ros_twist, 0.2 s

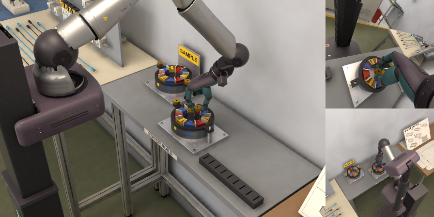R 491 -83 976, 0 1 -100, -63 78 1, 18, tips 15 30 124, 24 63 125, 7 63 126, -10 43 56, -22 42 51. Base. Camera -268 -969 1806, 46 67 -58, 81 -58 -2

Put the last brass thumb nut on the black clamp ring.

twist: {linear: {x: -0.005, y: -0.116, z: -0.001}, angular: {x: 0.01, y: -0.02, z: 1.74}}
gripper: {position: 0.004}
thumb: {thumb_x: 0.000, thumb_y: 0.000, thumb_z: 0.000}
index: {index_x: 0.000, index_y: 0.000, index_z: 0.000}
middle: {middle_x: 0.000, middle_y: 0.000, middle_z: 0.000}
ring: {ring_x: 0.000, ring_y: 0.000, ring_z: 0.000}
little: {little_x: 0.000, little_y: 0.000, little_z: 0.000}
cmd_vel: {linear: {x: 0.000, y: 0.000}, angular: {z: 0.00}}
